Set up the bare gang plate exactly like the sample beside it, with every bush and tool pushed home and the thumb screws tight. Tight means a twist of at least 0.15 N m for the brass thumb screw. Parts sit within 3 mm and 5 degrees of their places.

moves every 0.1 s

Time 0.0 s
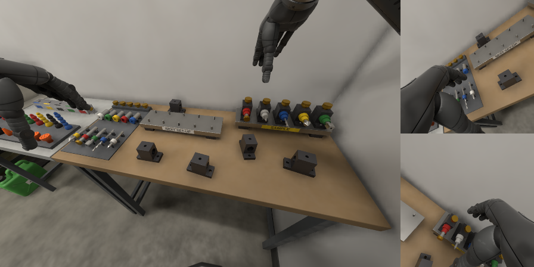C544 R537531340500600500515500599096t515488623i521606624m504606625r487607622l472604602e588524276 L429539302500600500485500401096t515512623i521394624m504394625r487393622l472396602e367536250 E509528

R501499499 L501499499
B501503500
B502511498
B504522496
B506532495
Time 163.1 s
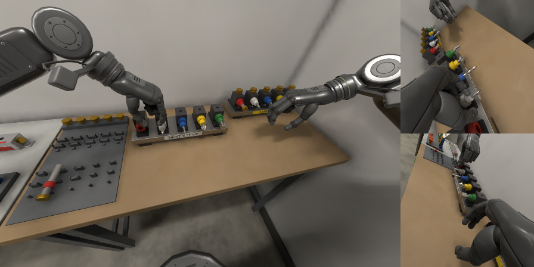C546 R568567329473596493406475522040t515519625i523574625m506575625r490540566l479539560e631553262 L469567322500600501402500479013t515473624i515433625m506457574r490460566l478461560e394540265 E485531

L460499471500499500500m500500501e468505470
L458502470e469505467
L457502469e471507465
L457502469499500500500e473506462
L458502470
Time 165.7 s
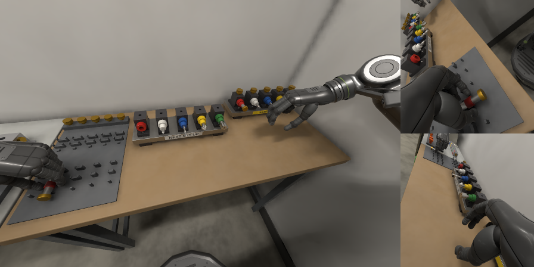C546 R568567329473596493406475522040t515519625i523574625m506575625r490540566l479539560e631553263 L414586284499600500403499475014t515473624i515432625m506457575r490460566l478461560e366553210 E485531

Lt500495500i500505500
Lt500495500i500505500
Lt500496500i501505500
Lt500495500i500505500
Lt500499500i500502500
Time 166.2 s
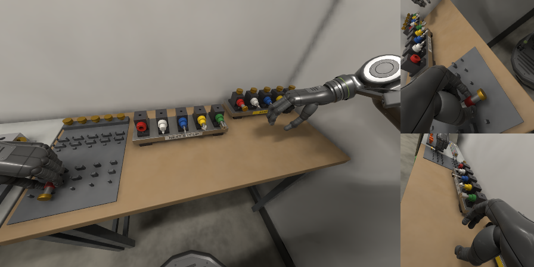C546 R568567329473596493406475522040t515519625i523574625m506575625r490540566l479539560e631553263 L414586284499600500403499475006t515468625i515438626m506457575r490460566l478461560e366553210 E485531

Lt501492498i501508498m500500499r500500499l500500499
Lt501486495i502514495m500500497r500500497l501500497
Lt502481493i503518493
Lm500500497r500500497
Lt502481493i503519493m500500497r500500497l501499497
Lm500500497
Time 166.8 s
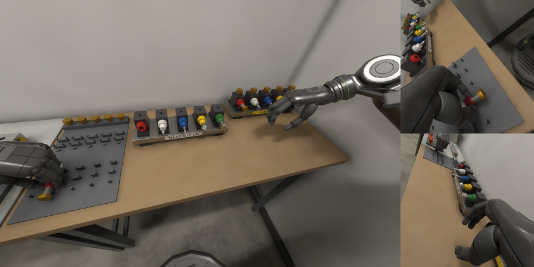C546 R568567329473596493406475522040t515519625i523574625m506575625r490540566l479539560e631553263 L414586284499600500403499475004t515467624i515439625m507457571r490460562l479461557e366553210 E485531

Lm500500497r500500497
Lm500500497r500500497l500500498
L500498499
L500491499m500500497r500499497l500500498
L502483500
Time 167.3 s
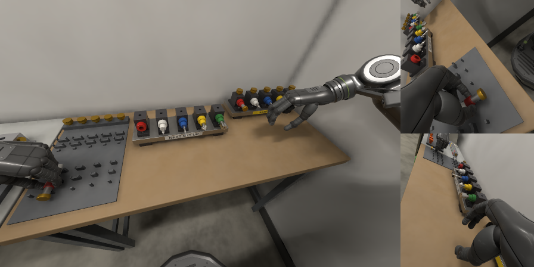C546 R568567329473596493406475522040t515519625i523574625m506575625r490540566l479539560e631553263 L414585284499600500403499475004t515467624i515439625m507456567r490460558l479460553e366552210 E485531

L511478504m500500497l500499499
L522477509
L533479513m500499498r499499499l500499499
L539483516e507489534
L543489517501499500500
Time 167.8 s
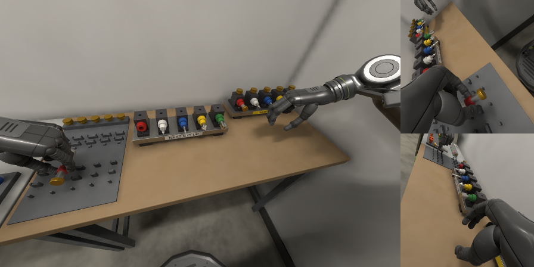C546 R568567329473596493406475522040t515519625i523574625m506575625r490540566l479539560e631553263 L428574289499600500403499475004t515467624i515439625m507456563r490458556l478459551e368549223 E485531

L544493518
L544496517502500499500
L544498518
L543500517502500500500e517494535
L540501517e518492532
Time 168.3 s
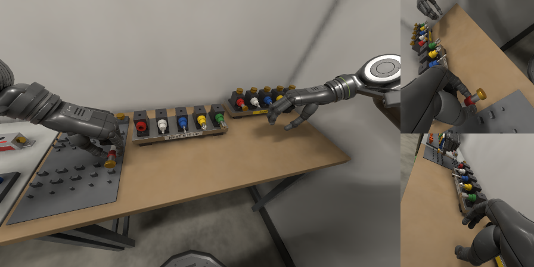C546 R568567329473596493406475522040t515519625i523574625m506575625r490540566l479539560e631553263 L452573299499600502403500474004t515467624i515439625m507455563r490458556l478459551e376545242 E485531

L534500516502500500500
L524499515
L512499514
L503499513
L499499508
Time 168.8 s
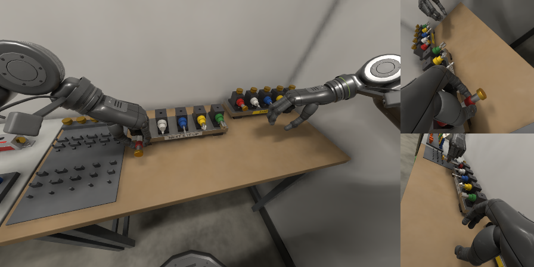C546 R568567329473596493406475522040t515519625i523574625m506575625r490540566l479539560e631553262 L463573308499600503403500474004t515467624i515439625m507455563r490458556l478459551e383544254 E485531

hold
hold
L499498498501499500500
hold
hold
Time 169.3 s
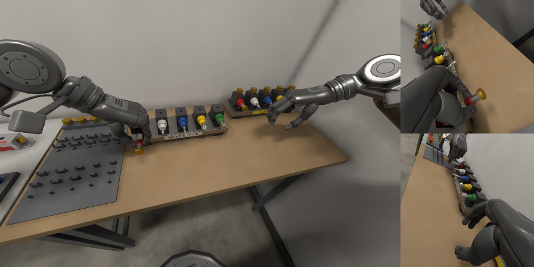C546 R568567329473596493406475522040t515519625i523574625m506575625r490540566l479539560e631553262 L463573309499600504404500474004t515467624i515439625m507455563r490458556l478459551e383544254 E485531

L499500500500501500500
L498500502501501500500
L498500503501501500500
L498499503
L498499503
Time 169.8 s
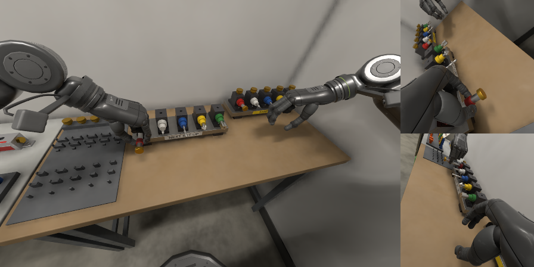C546 R568567329473596493406475522040t515519625i523574625m506575625r490540566l479539560e631553262 L462574310499600504403500475004t515467624i515439625m507455563r490458556l478459551e383544254 E485531

L498498502
L499498501
hold
hold
hold
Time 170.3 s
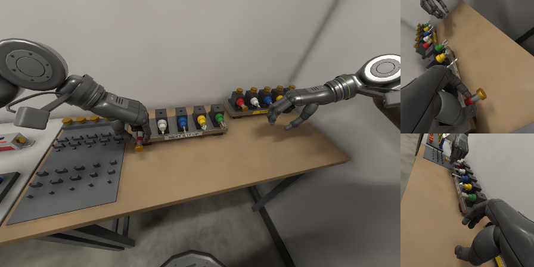C546 R568567329473596493406475522040t515519625i523574625m506575625r490540566l479539560e631553262 L462574312499600504403500475004t515467624i515439625m507455563r490458556l478459551e384544255 E485531

L498499505
L496499512
L495499515
L495499515
L495498514e506498507
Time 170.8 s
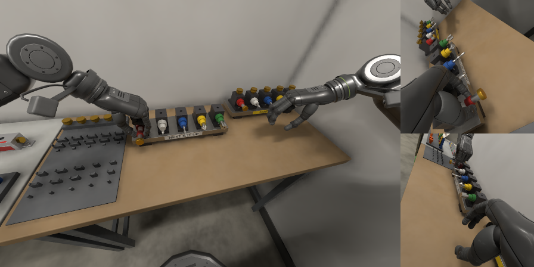C546 R568567329473596493406475522040t515519625i523574625m506575625r490540566l479539560e631553262 L460574319499600504403500475004t515467624i515439625m507455563r490458556l478459551e386545257 E485531

L496498513e506497506
L497498511
L498499506t501486496i502515495r500499500
L499499502t500495499i501505499
L498499502t499500500i500499500r500501500
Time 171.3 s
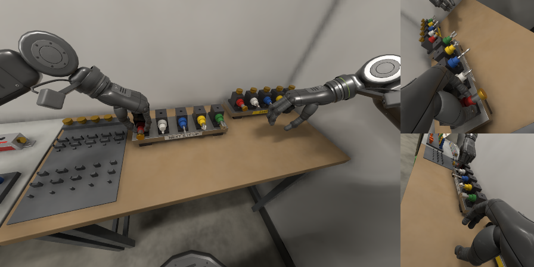C546 R568567329473596493406475522040t515519625i523574625m506575625r490540566l479539560e631553263 L459574323499600504403500475006t516468625i515439626m507455563r490458556l478459551e388545260 E485531

Lt499501500i500498500r500501500
Lt499501500i500498500
Lt498502500i499498500
Lt498506500i499494500m500500502r500500501l500501501
Lt498507499i499493499m500501505r500501502l501502503
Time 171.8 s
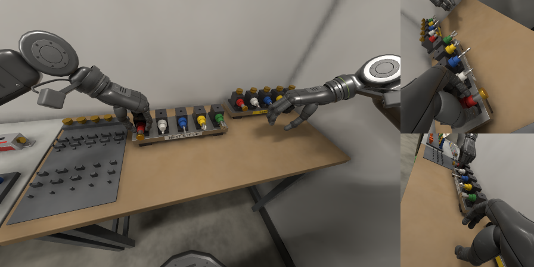C546 R568567329473596493406475522040t515519625i523574625m506575625r490540566l479539560e631553263 L459574323499600504403500475013t516472625i515433626m507455564r490459557l478459552e388545260 E485531

L499499499t498507499i500494499m500501504r500501506l500501505
Lt499503500i500498500m499501507r500501504l500501504
Lt500500501i500501500m499500506r500500503
Lt500499500m500500506r500500502l500500502
Li500502500m500500502r500500502l501500502
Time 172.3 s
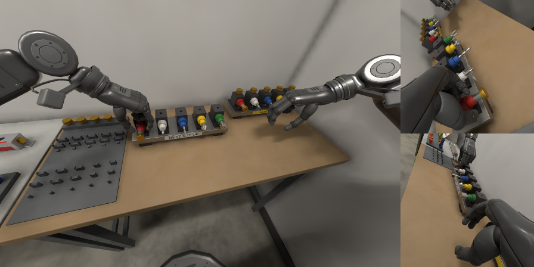C546 R568567329473596493406475522040t515519625i523574625m506575625r490540566l479539560e631553262 L459574323499600504403500475017t515476624i515431625m506457573r490460563l478461557e388545260 E485531

Lm500500502r500500502
Lr500500502l501500502
L499497498r500500502
L500489497r500500502l500500502
L500480495l500500501
L501472495r500500501
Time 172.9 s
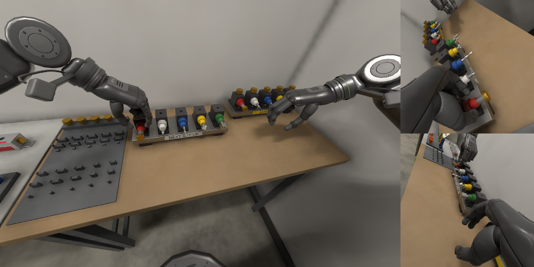C546 R568567329473596493406475522040t515519625i523574625m506575625r490540566l479539560e631553262 L459568322499600504403500475017t515476624i515431625m506457574r490460566l479461560e388543260 E485531

L500468496
L500470497e505483501
L500476498
L499486499
hold
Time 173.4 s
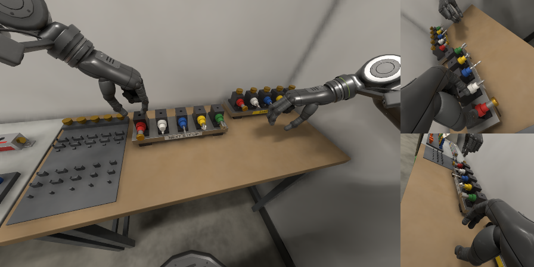C546 R568567329473596493406475522040t515519625i523574625m506575625r490540566l479539560e631553262 L459557322499600504403500475017t515476624i515431625m506457574r490460566l479461560e390536260 E485531

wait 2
Lt500501501i500498501
Lt500508502i501489502m499499511
Lt500521502i503477502m498486534
Lt500531499i506470499m498456548
Lt501529497i504475497m499442539
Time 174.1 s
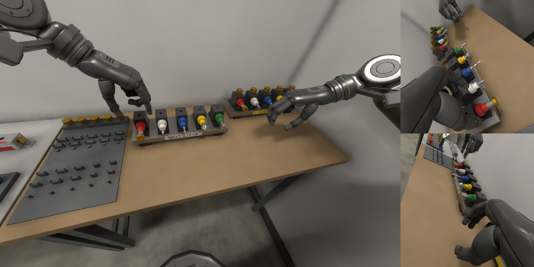C546 R568567329473596493406475522040t515519625i523574625m506575625r490540566l479539560e631553262 L459557322499600504403500475052t515494626i518409628m505445608r490460566l479461560e391536260 E485531

Li506485497m502455518
Lm502474502
Lt500502499m502489499
hold
L498500500500498500500t500495501i500509501m500508500
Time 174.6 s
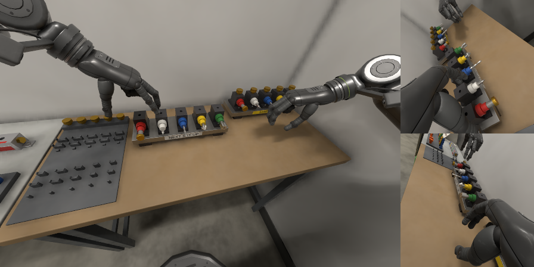C546 R568567329473596493406475522040t515519625i523574625m506575625r490540566l479539560e631553262 L459557322499600504403500475096t515512623i524394624m506394625r490460566l479461560e390536260 E485531

L495501503500494499500t500490501i500514501m500512500
L490502507500489499500t500485501i500515501m500512500
L487503510500485499500t499486501i500512500m500511500
L485504512500483499500t499487500i500512500m500512500
L484505513500482499500t500486500i500511500m500512500
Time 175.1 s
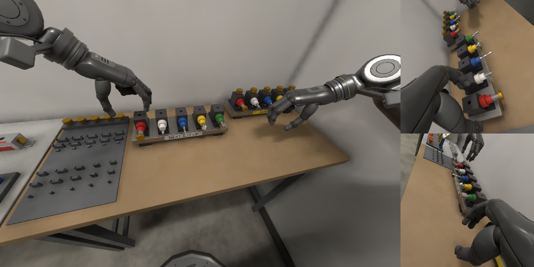C546 R568567329473596493406475522040t515519625i523574625m506575625r490540566l479539560e631553262 L454559326500600504411501455066t515495625i524414625m506412625r490460566l479461560e388537258 E485531

L484505513500482500500t500488500i500512500m500512500
L485504513500482500500t500489500i500506500m500512500
L485504513500481499500t500497500i500505500m500505500e497495495
L484505512500481499500t500498500i500504500m500504500
L484505512500482500500t500497500i500503500m500502500
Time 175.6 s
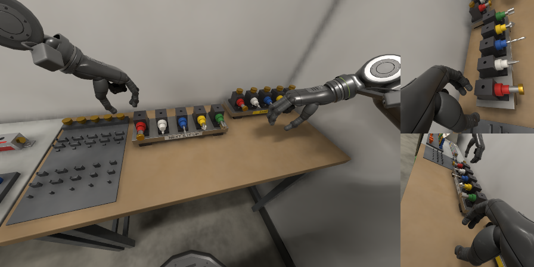C546 R568567329473596493406475522040t515519625i523574625m506575625r490540566l479539560e631553262 L446562334500600502432502427041t515482624i524426625m506426625r490460566l479461560e386535255 E485531

L485505513500482500500t500496499m500503499
L485505513500482499500t500499500m500501500
L484505513499482499500t500499500
L484505513499482500500
L485504512500482500500
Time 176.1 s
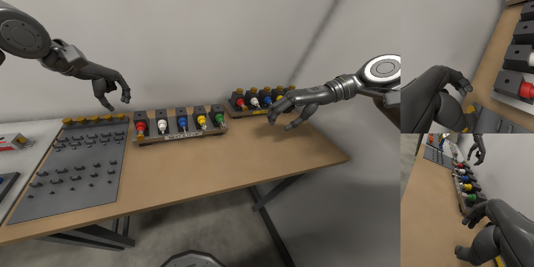C546 R568567329473596493406475522040t515519625i523574625m506575625r490540566l479539560e631553262 L438565342500600501460500408036t515479624i524427625m506428625r490460566l479461560e386534255 E485531

L485507512500482500500e503496502
L485512513500483500500e504498504
L487516511500487500500e503502504
L492520506500493500500
L496516502
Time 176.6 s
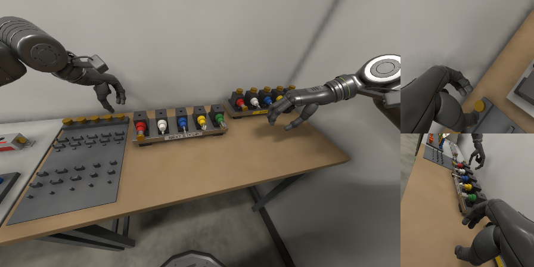C546 R568567329473596493406475522040t515519625i523574625m506575625r490540566l479539560e631553262 L431573348500600500485500401036t515479624i524427625m506428625r490460566l479461560e387535256 E485531

L498508499
hold
hold
hold
L499508499500499500500
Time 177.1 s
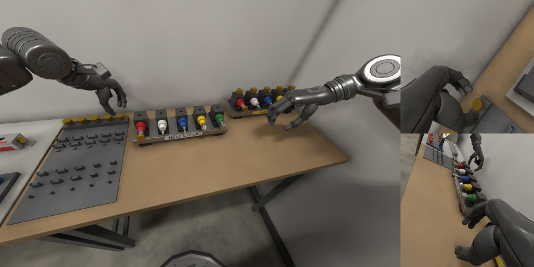C546 R568567329473596493406475522040t515519625i523574625m506575625r490540566l479539560e631553262 L431575348500600500485500401036t515479624i524427625m506428625r490460566l479461560e387536256 E485531

L498516499
L498519499
L499517499
L500510498
hold
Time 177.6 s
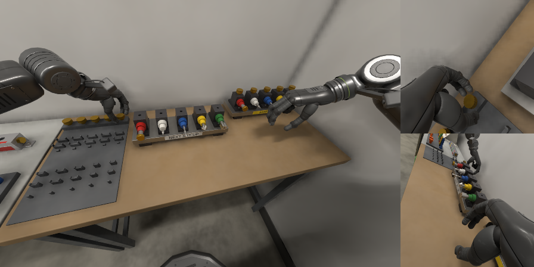C546 R568567329473596493406475522040t515519625i523574625m506575625r490540566l479539560e631553262 L431584348500600500486500401036t515479624i524427625m506428625r490460566l479461560e386540256 E485531

hold
Lt500497500i500503500m500503500
Lt500495500i500505500m500505500
Li500505500m500505500
Lt500496500i500505500m500505500
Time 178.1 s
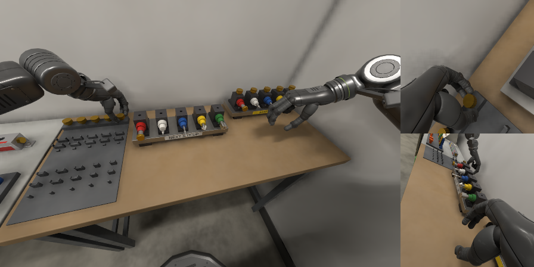C546 R568567329473596493406475522040t515519625i523574625m506575625r490540566l479539560e631553262 L431584348500600500486500401027t515474624i524432625m506432625r490460566l479461560e386540256 E485531

Lt500496500i500505500m500505500
Lt500496500i500504500m500504500
Lt500499500i500501500m500501500
Lt501488497i499506498m500505498r500500499l500500499
Lt502478492i498511496m500510495r500500497l501500497
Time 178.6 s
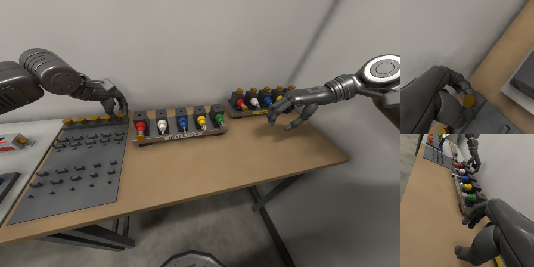C546 R568567329473596493406475522040t515519625i523574625m506575625r490540566l479539560e631553262 L431584348500600500486500401019t515471624i523436625m506436625r490460565l479461559e386540256 E485531

Lt502476491i498512496m499512495
Lt502478492i499512496r500500497
Lt502480493r500500497l501500497
Lt502481494m500510496
L500497499t502483495i498510497m501508497r500500497
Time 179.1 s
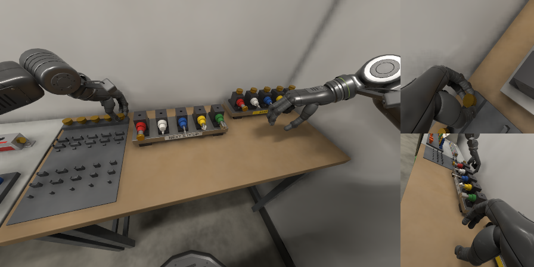C546 R568567329473596493406475522040t515519625i523574625m506575625r490540566l479539560e631553262 L431584348500600500486500401017t515469624i524437625m505438625r490460561l480461555e386540256 E485531

L499490499t501485495i498509497r500500497l500500498
L500480499t501486496i498508498m500507498l500500498
L506469499t501487496m500506498r500499498e506484502
L513461499t501488497i498507498r500499498l500499498
L521457499t501489497
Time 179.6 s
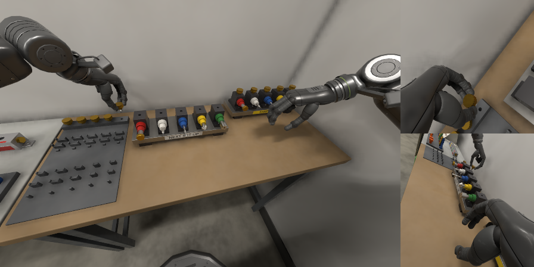C546 R568567329473596493406475522040t515519625i523574625m506575625r490540566l479539560e631553262 L435569348500600500487500401018t515470624i524437625m506437625r491459557l479460552e388534257 E485531

L528458499500499500500m500505498r499499499
L537469499500497500500t501490497i499506498l500499499
L546481499500496500500r499498499e527482516
L551491499500495500500e531483518
L551496499500494500500t502489497l500499500e532487518
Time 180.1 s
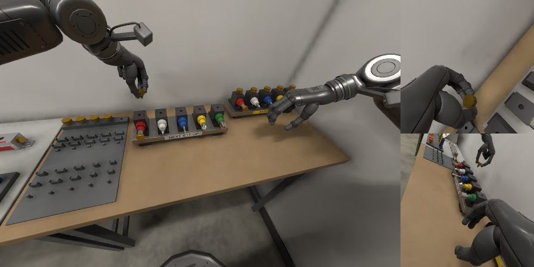C547 R568567328473596493406475522040t515519625i523574625m506575625r490540566l479539560e631553262 L458558348500600500493500400018t515471624i524437625m506437625r490458556l478459551e401523265 E485531

L551499499500494500500t502487497e536490519
L552499499501495500500i499507498m500506498e539490518
L551499499501495500500t501486496
L552499499500495500500t501487496
L551498499500495500500t501488497m499505498
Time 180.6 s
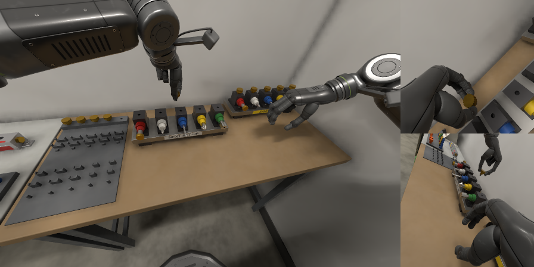C547 R568567328473596493406475522040t515519625i523574625m506575625r490540566l479539560e631553262 L486558348500600500503500400018t515470624i524437625m507437625r490458556l478458551e422519273 E485531

L552499498500494500500t501489497i499507498e549495510
L552499498501494500500i499506498e552496508
L551498499501495500500e554498505
L547499499500495499500t501490497
L541501499500496499500
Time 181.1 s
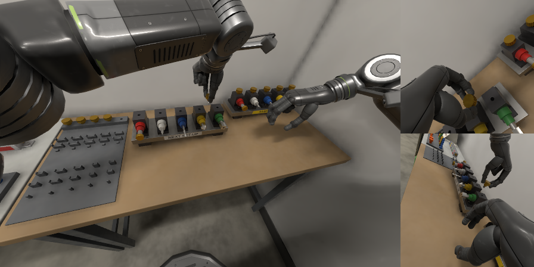C546 R567567328473596493406475522040t515519625i523574625m506575625r490540566l479539560e630553262 L513558348500600500513500401018t515470624i524437625m506437625r490458556l478458551e449517277 E485531

L528503499501497500500
L515506498t501488497i499507499
L505505498t501487496i498507498
Lm500506498
Lt501488497m501505498
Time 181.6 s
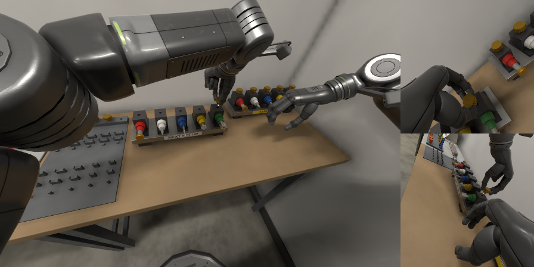C546 R567567328473596493406475522040t515519625i523574625m506575625r490540566l479539560e630553262 L520560348500600500515500401018t515470624i523437625m506437625r490457556l478458551e458520277 E485531

L499498499t501489497i499507498
hold
L499500499
L498502499
L497503499501500499500i499506498
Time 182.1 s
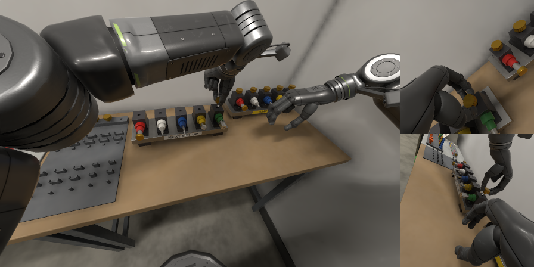C546 R567567328473596493406475522040t515519625i523574625m506575625r490540566l479539560e630553262 L520561348500600501515501401018t515470624i524437625m507437625r490457556l478458551e458520278 E485531

L497503499
L498503498t501489497e499508504
L500502498e502509505
L500501499
hold
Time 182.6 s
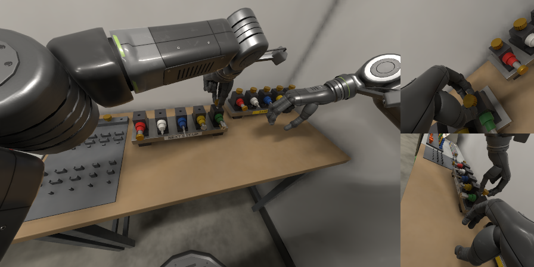C546 R567567329473596493406475522040t515519625i523574625m506575625r490540566l479539560e630553262 L519563348500600501515501401018t515470624i524437625m507437625r490457556l478458551e456522279 E485531

L499499498
hold
hold
hold
L499500499
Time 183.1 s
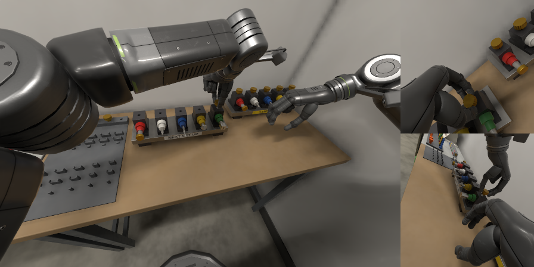C546 R567567329473596493406475522040t515519625i523574625m506575625r490540566l479539560e630553262 L519563348500600501515501401018t515470624i524437625m507437625r490458556l478458551e456522279 E485531

L499501499t501491498i499505499m500504499
Lt500497500i500502500m500501500
Lt500501500i500499500m500499500
Li500498500m500498500
Lt500501500i500498500m500498500
Lt500502500i500497500m500497500
